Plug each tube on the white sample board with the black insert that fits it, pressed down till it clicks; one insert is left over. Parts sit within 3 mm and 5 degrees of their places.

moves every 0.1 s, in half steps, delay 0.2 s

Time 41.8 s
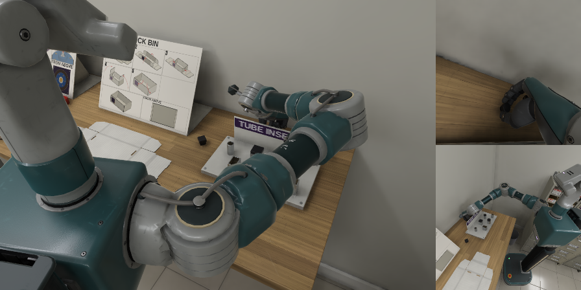C542 R538671454500600500573500569017t515527625i524558625m506560626r490541566l478539560e553592366

R494472500t502522493l501501497
R475456510i498488496m500491496r500500497l501500497
R453446526
R430446541r500500497l500500498
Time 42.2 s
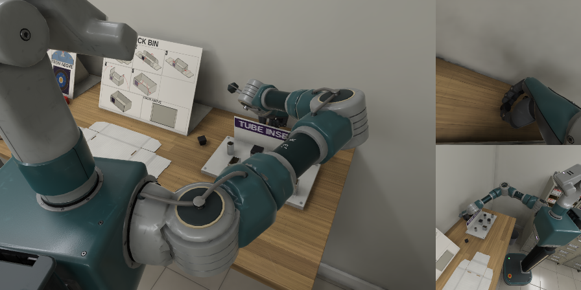C542 R538667454500600500573500568013t515530624i524557626m506560625r490541563l479540557e553590366

R415452549r500500497l500500498
R408456550
R406460545r500501497l500501498
R406454526
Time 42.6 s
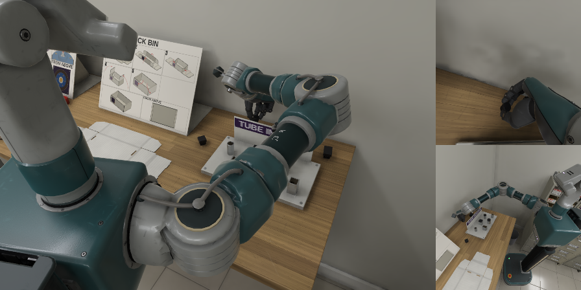C542 R522657464500600500573500569013t515530624i524557626m506560625r490540560l479540554e541586377

R413446501
R439444457r500501498l500501498e494460498
R466448420
R495456399
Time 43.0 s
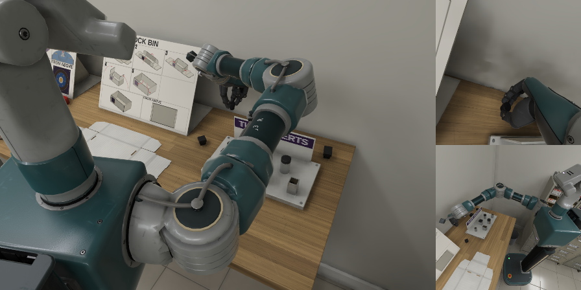C542 R503647468500600500573500568013t515530624i524557626m506560625r490541558l478541552e533581381

R511468391t502524491i497487494m499489495r500501499
R516488389t502526490i497485493m499488494
R514510395t503527489
R511544421t503528489i496485494m500487494
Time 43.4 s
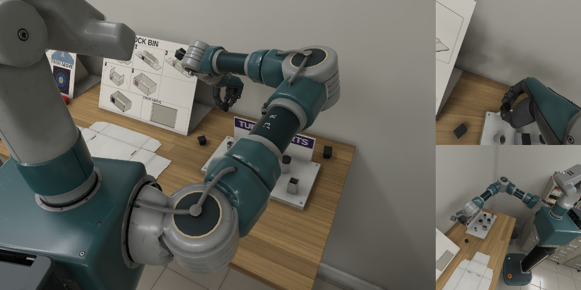C542 R503638447500600501573499568013t515530624i524557626m506560625r490542556l478541551e546574371

R506568451m500486493
R502568477t503524492i497488496m500486494
R498548493t502518494i499492497m500489495
R497522497
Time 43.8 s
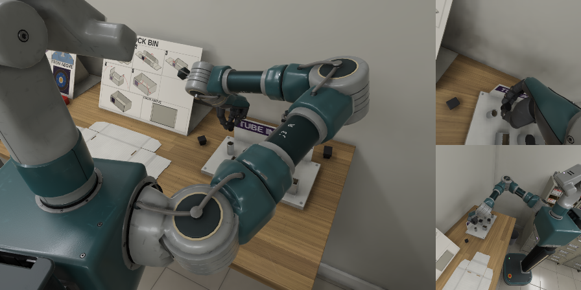C542 R505648432500600500573500568011t514532624i523554625m506561625r490543556l478541551e551579367

R497506497t502517495i498493497
Rt502516495m499490496
hold
Ri497493497
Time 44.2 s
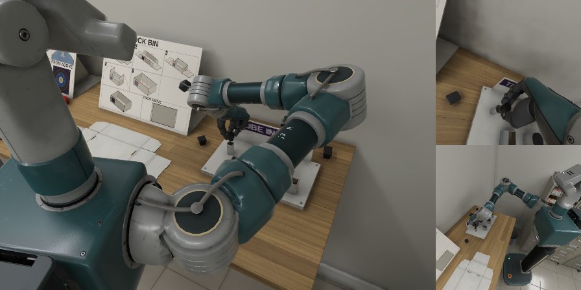C542 R505653432500600500573500568012t514531624i525555625m506561625r490543556l478541551e551581367

Ri497492497
hold
Rt503517494i498490496m501490495
hold
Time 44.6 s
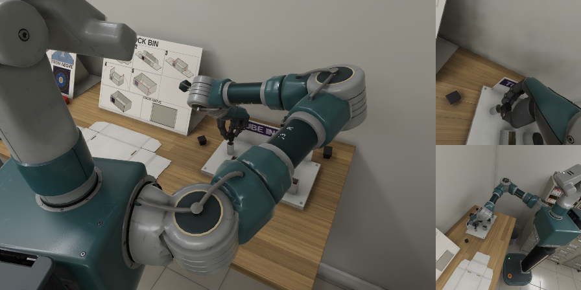C542 R505653432500600500573500568012t514531624i524556625m505561625r490543556l478541551e551581367

hold
R498504499502500501500t502519494i497490496m500489495
R495514502504500499500
R495522502
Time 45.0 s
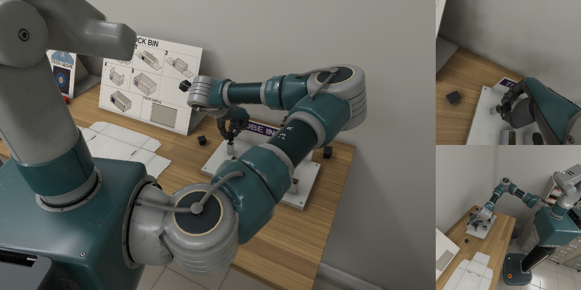C542 R505653432500600500573500568012t515531624i525555625m506561625r490543556l478541551e551581367

R495526502503500499500
R496526499
R496524499
R498520499
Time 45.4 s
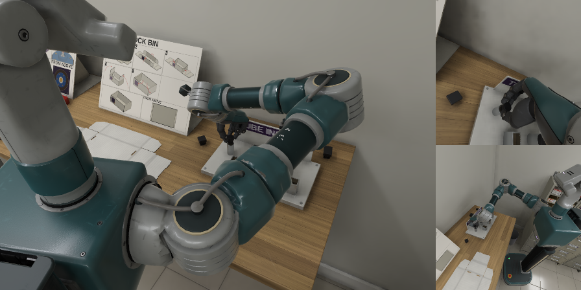C542 R504658433500600502573498568012t515531624i525555625m507561625r490543556l478541551e550584369

R498516499
R499518497t504522493i496490496m499489495
R499520497t504525491i496488495m499487495
Rt505529489i496487494m499486494
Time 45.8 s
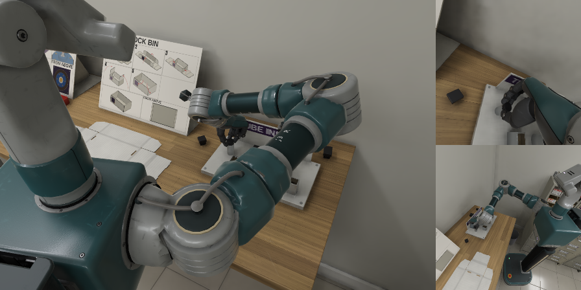C542 R504661433500600503573498568012t514530624i525554625m506560624r490543556l478541551e550585369

R499520497t504529488m500487494
hold
hold
hold
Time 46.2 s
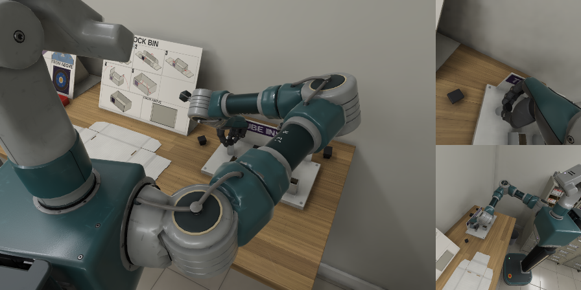C542 R504661433500600503573498568012t513531624i523554625m506560624r490543556l478541551e550585369

R499520496
hold
hold
R498496499
R499492497
R499494497
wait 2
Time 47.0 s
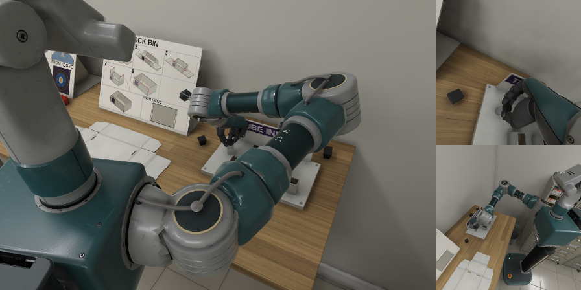C542 R504661433500600502573499568012t513531624i523555625m506560624r490543556l478541551e550585369

R499492497t502515496i499493498m500493498
R499490497t500499500i500499500m500499500
R499480497i500501500m500501500
R494468500t500499499i499501499m500501499
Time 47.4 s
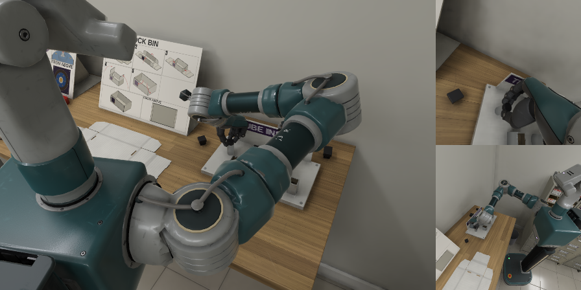C542 R504660433500600502573498568014t514530624i524556626m506561625r490543556l478541551e550585369

R472462513500510500500t500499499i499502499m500502499
R448468533498522499500t500495500i500510500m500507500r500498502l500499501
R426486548496532501500t501490501i501516501m500512501r500498506l501498505
R415504555497536501500t501486501i501519501m500516501r500500505l500499504
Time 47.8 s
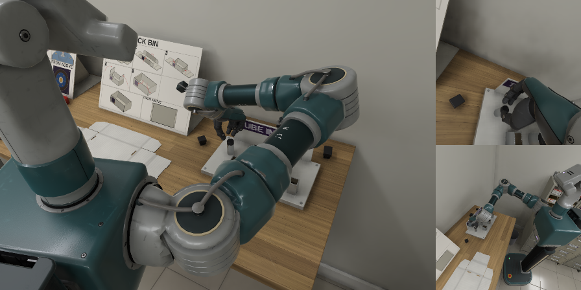C542 R500653436500600502578498562020t514527623i523560625m506564625r490542556l478541551e545582373

R416520553498536499500t501488500i500515500m500513500r500499503l501498504
R427530544498532499500t500493500i500509500r500500502l501499504
R455534526500522500500t500497500r500500502l501500504
R480532510502512501500r500500502
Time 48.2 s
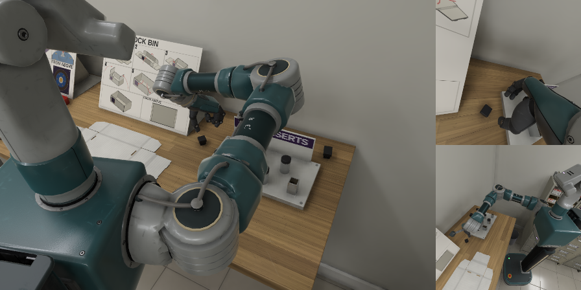C542 R482657448500600500591500541051t515514624i523579625m506580625r490541561l479539556e522587387

R496520501502506501500r500500502
Rr500500502l500500501
R498500499500500500500r500500502
hold
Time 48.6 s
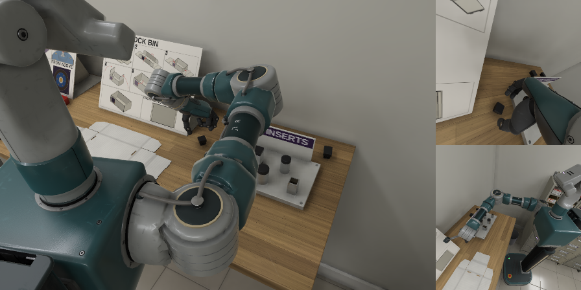C542 R480661450500600500594500535053t515512624i524581626m506581625r490541564l479539559e518590389

Rr500499501
hold
R499498497
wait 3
R499508497t500505500i500495500m500495500
R499518496
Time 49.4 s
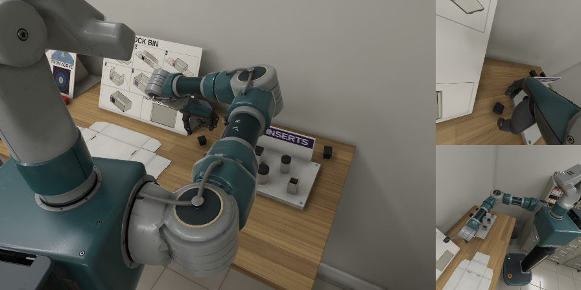C542 R480661450500600500594500535053t515512624i524581626m506581625r490540566l479539560e518590389

R501534496t500505500i500495499
R501542498t500504500i500494499m500496500
R499538497500502500500t500504500i500495500m500496500
R499526497t500504500m500496500
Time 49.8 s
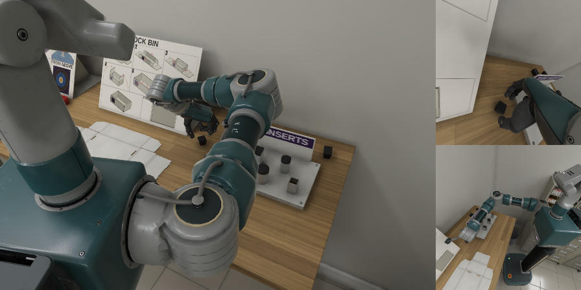C542 R481667449500600500594500535042t515518624i524574625m506576625r490540566l479539560e517594389

R498510499t500504500i500496500m500496500
Rt500504500i500495500m500496500
Rt500504500i500495500m500496500
Rt500504500i500496500m500496500
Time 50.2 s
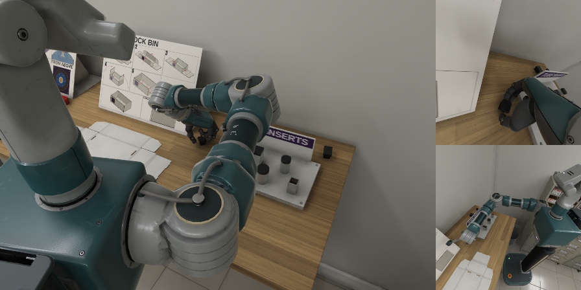C542 R481671449500600500594500534032t515523624i524569625m506570625r490540566l479539560e517596389

Rt500504500i500495500m500496500
Rt500504500i500495500m500496500
Rt500504500i500495500m500496500
Rt500499500i500501500m500495500
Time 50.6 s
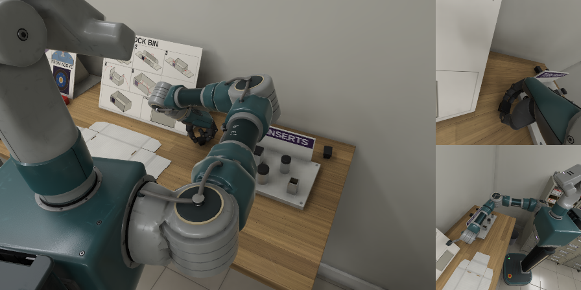C542 R481671449500600500594500534024t515526624i524564626m506566625r490540566l479539560e517596389

Rt501511497i499495498m500496498r500500499l500500499
Rt502523493i498490496m499492496r500500497l500500497
Rt503532488i498485495m499489494l501500497
Rt503529489r500500497
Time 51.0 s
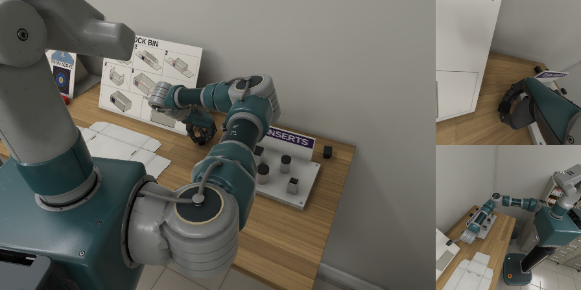C542 R481671449500600500594500534021t515527624i524562625m506564625r490540565l479539558e517596389

Rt503529489i498485495m500488495r500500497l501501498
Rm500487495l500500498
Rr500500497l500500498
Ri497484494r500500497l500500498
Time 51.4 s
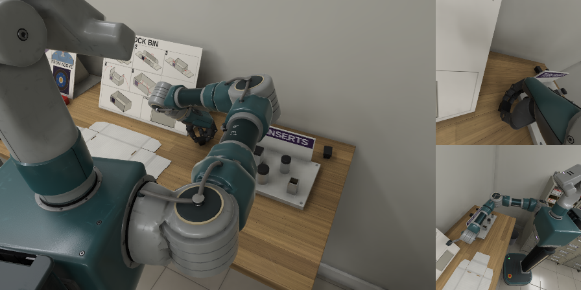C542 R481671449500600500594500534020t515529624i524563625m507564625r490540561l479540555e517596389

hold
Rr500501498l500501498
R499488497
R499474497500498500500
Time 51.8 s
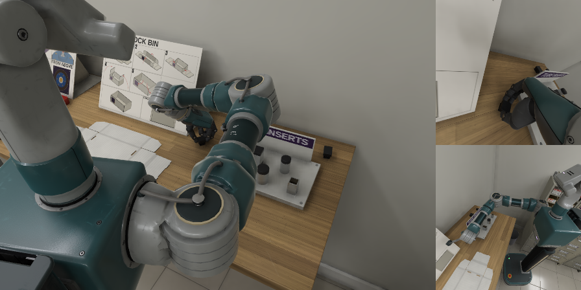C542 R481671449500600500594500534020t515529624i523563625m507564625r491540558l479540553e517596389

R501450496500494500500r499501499l500501499
R508432490500488500500
R526424473500484500500
R547428457500480500500m499487494r500501499l500501499
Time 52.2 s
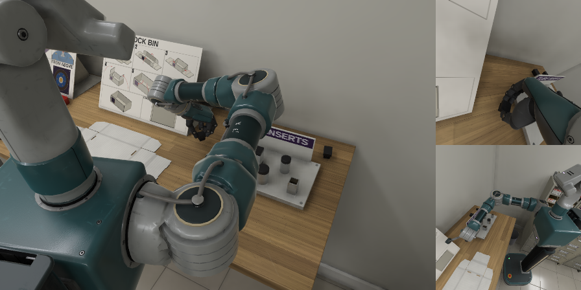C542 R482662449500600500592500539020t515529624i523563625m507564625r490541557l478541552e520590388

R563444442500478500500
R572462434500476500500
R575478431500476500500
R575486431501478498500
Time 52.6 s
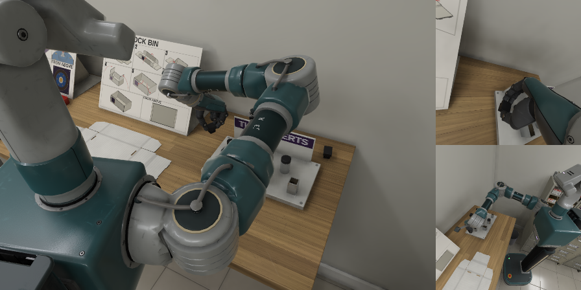C542 R495650437499600500585500553020t515529624i523563625m507564625r490542556l478542551e539581377

R576492429499478497500
R576496429498478499500
R578498430500478500500
R578498428500478500500
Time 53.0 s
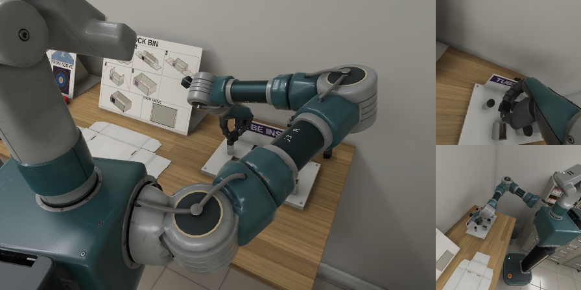C542 R511648423500600500575500566020t515529624i523563625m507564625r490542556l478542551e558579359

R578496430500478500500
R578498430498478499500
R578502430499478497500
R575504431501478498500
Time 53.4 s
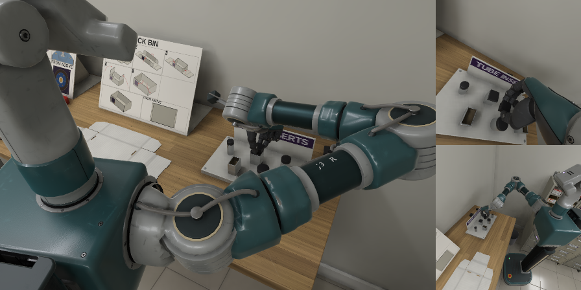C542 R529647407500600500563500578020t515529624i523563625m507564625r490542556l478542551e573583331

R569510435500478500500
R560516443500482500500
R539522463500488500500
R517524483500492500500
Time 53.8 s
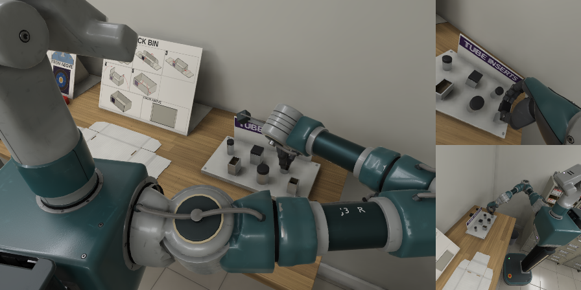C542 R544650394500600500550500587020t515529624i523563625m507564625r490542556l478542551e576591302

R503516497
hold
hold
hold
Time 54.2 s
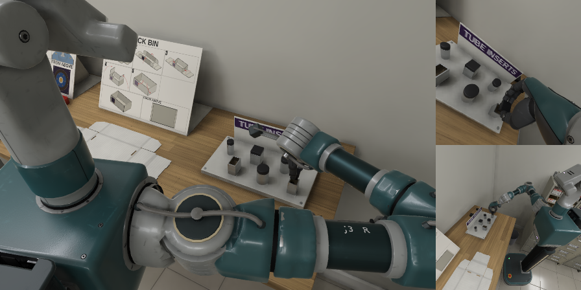C542 R547653392499600500547500588020t515529624i523563625m507564625r490542556l478542551e576593298

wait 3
R499502497500504500500
R501506498502512501500
R499514497502514501500
R499522497500508500500
R498526499
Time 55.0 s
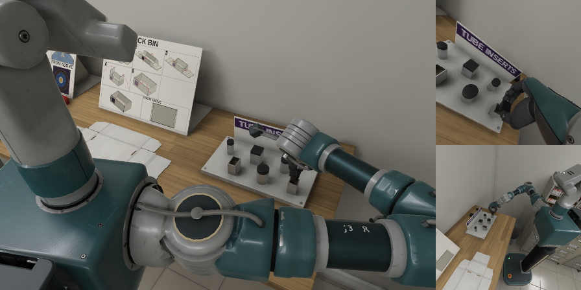C542 R547654392499600501552500586020t515529624i523563625m507564625r490542556l478542551e576592299

R498526499
R498524499
R498516499
R499512497
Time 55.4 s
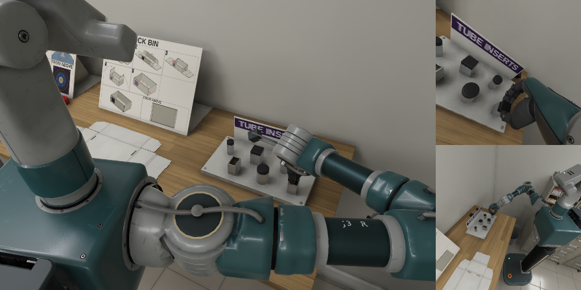C542 R547660392499600500553500585020t515528624i523562625m507564625r490542556l478542551e576593301

R499516497
R499516497
R499518497
hold
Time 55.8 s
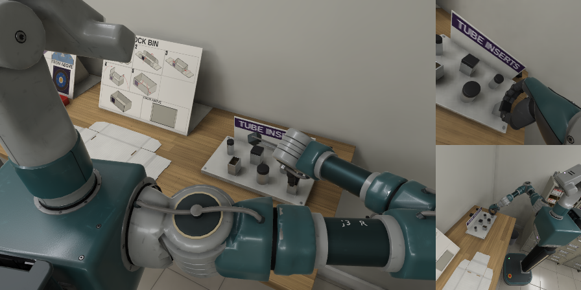C542 R547661392500600501553499585019t514528624i523562625m506563624r490542556l478542551e576593301

R499518497
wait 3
R499520497
hold
hold
R500496500
R499492497
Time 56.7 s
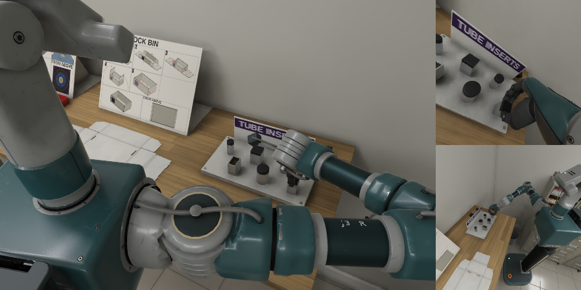C542 R547661392500600502553499585019t514528624i523562625m506563624r490542556l478542551e576593301

R498494499
hold
hold
R499494497t502515496i499492498m499494498
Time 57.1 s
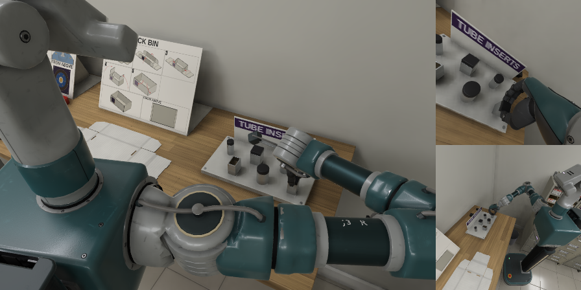C542 R547660392499600500553500585020t514528624i523562625m507563624r490542556l478542551e576593301

R499490497t500500499i500499500m500499500
R498480499t500499500i500501500m500501500
R504468501t500499500i500501499m500501499
R525462509500496500500t500498500i500503499m500503499
R552464520500492500500t500494500i500509500m500508500r500498503l500500502
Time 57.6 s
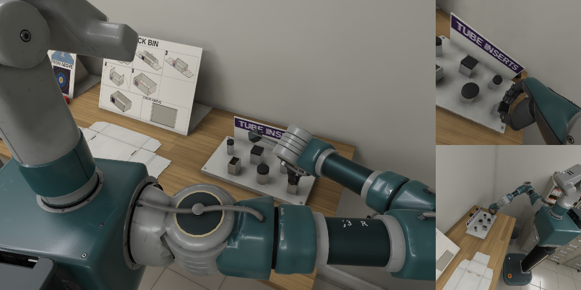C542 R548657392499600501553500585022t515527624i523563625m506564624r490542556l478542551e576593299

R579478534500488500500t500489500i500514501m500513501r500498506l501498505
R592494545500486500500t500485500i500517501m500517501r500499505l501496505
R590504559500486500500t500485500i500516500m500516500r500500503l501498505
R578506574501486498500m500510500r500500502l500500503
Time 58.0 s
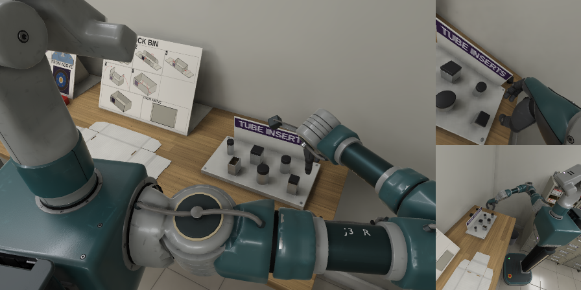C542 R563652399499600500546500589046t515516624i524577626m506578625r490540561l479540555e576593297

R560508589501486498500r500500502l500500503
R544510598501488498500r500500502e497480594
R529516597501488498500r500500502
R523522586503488499500r500500502
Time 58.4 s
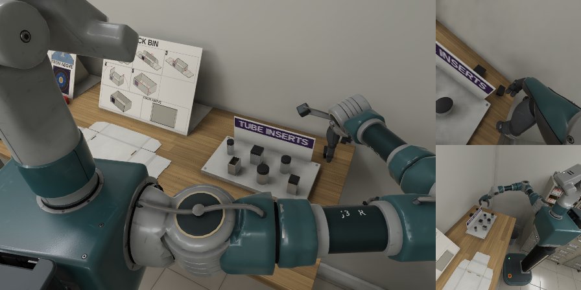C542 R578654417499600499537501593066t515506624i524587625m506587625r490540564l478539559e576590313

R511532553501492498500r500500502
R503532522501496498500
R497520503
R496506499
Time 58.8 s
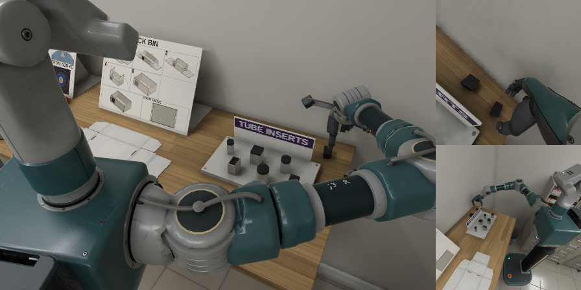C542 R582660430500600499531501595066t515506624i524587625m506587625r490540566l479539559e575589326

hold
hold
R496500499
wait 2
R497508497t500504500i500496500m500497500
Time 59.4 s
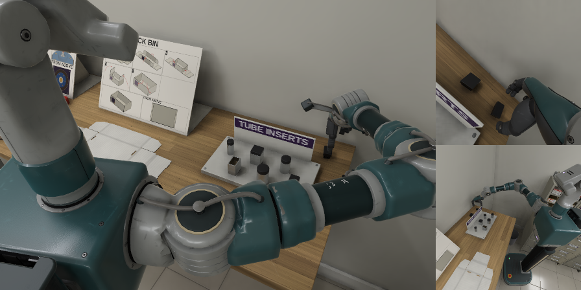C542 R582661430500600500531500595066t515506624i524587625m506587625r490540566l479539559e574589327

R497518497t500506500i500494500m500495500
R497534497t500506500
R497544497500502500500t500505500i500495500m500495500
R499540496t500505500i500495500m500495500
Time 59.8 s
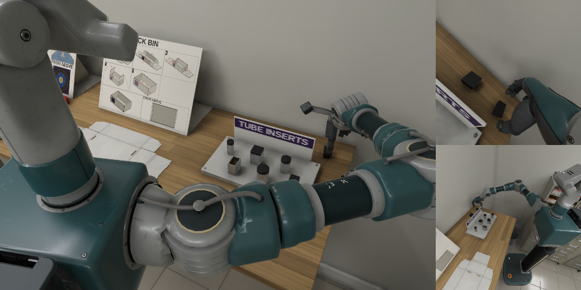C542 R581665430500600500531500595057t515511624i523582625m506583625r490540566l479539559e574591327

R499524497i500495500m500495500
R496510499t500504500i500495500m500495500
Rt500504500i500495500m500495500
Ri500495500m500495500
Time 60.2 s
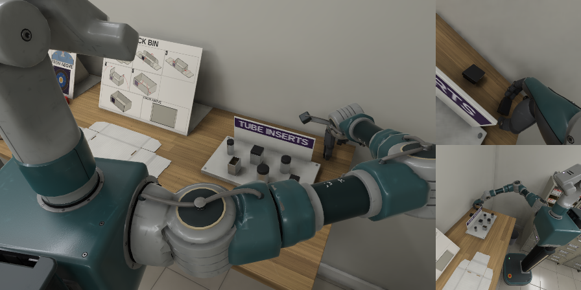C542 R582671430500600500532500595046t515516624i523576625m506577625r490540566l479539559e574592329

Rt500503500i500496500m500495500
Rt500504500i500496500m500495500
Ri500496500m500495500
Rt500499500i500496500m500500501
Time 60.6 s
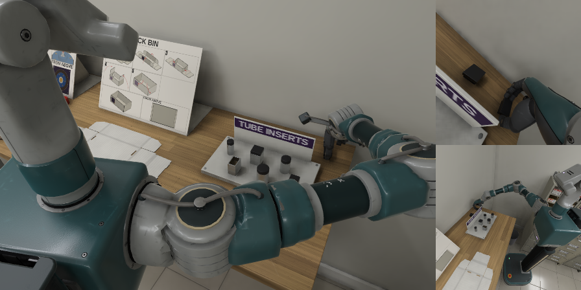C542 R582671430500600500532500595037t515519624i523571625m506571625r490540566l479539559e574592329

Rt501505499i500498499m500498499
R497496497t502518496i499494498m500493497r500500498l500500498
R497486497t503529492i499489497m499488495r500500497l501500497
R496472499t502529491i498487496m499487495
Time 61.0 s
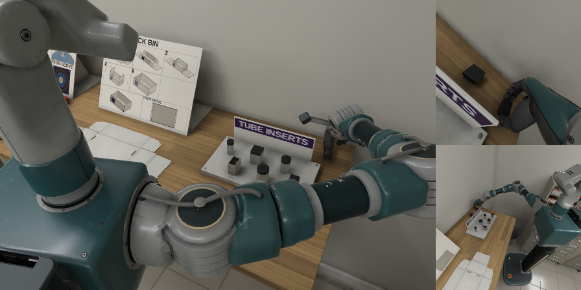C542 R582671430500600500532500595034t515520624i524569625m506570625r490540566l478539559e574592329

R496446499t502529492i498485496m499486495r500500497l501501497
R497422497500502500500t502528492r500500497e503478486
R491404495500504500500l500500498e503472480
R480396495500506500500r500500497l500500498e502476482
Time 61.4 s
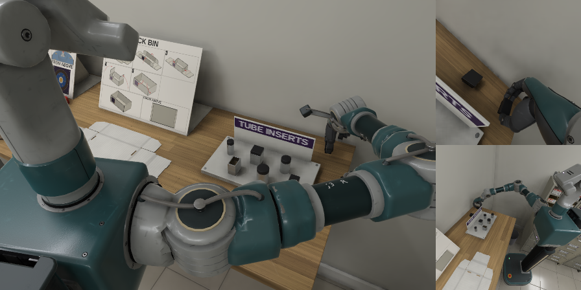C542 R582661430500600500533500595032t515522624i523569625m506570625r490540562l479540555e575589326

R461400491500506500500e502478484
R442410484500504500500r500501497l500501498
R421434478498504499500
R404460477498506499500
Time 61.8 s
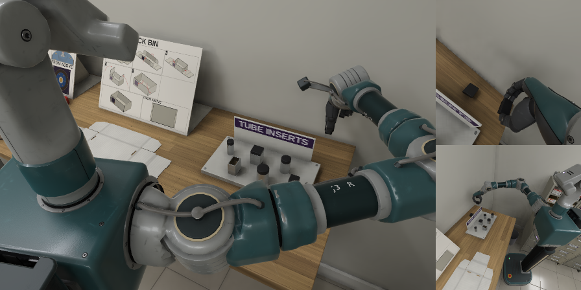C542 R574640428500600501536500593032t515522624i523569625m506569625r490540559l479540553e575584322

R394486476500506500500r499501499l500501499
R390506474500504500500
R390518474500504500500
R392522475500504500500t501528491r500501499l500501499e494492530
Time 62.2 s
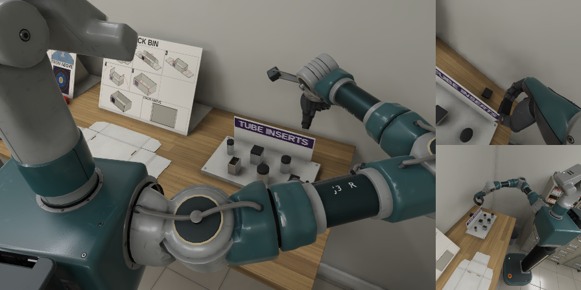C542 R553636423500600501540499592032t515522624i523569625m506569625r490541557l478541552e575583323

R395526474499504502500e489486538
R393526473499504502500e485490548
R395528474498506499500
R396530476498506499500
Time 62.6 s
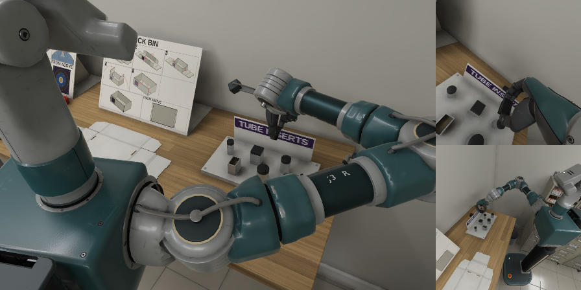C542 R530641418500600501543499590032t514522624i523569625m506570625r490542556l478542551e573581331

R404534479499504502500
R416536479499504502500
R446536485
R473532493
